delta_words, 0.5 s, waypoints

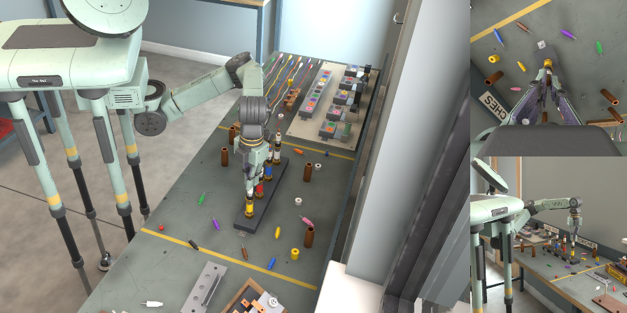R 43 831 882, 0 100 0, -72 0 70, 6. Base. Camera 1854, 0 64 77, 100 0 0

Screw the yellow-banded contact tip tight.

R right 2 cw 68 close 2 B500500500
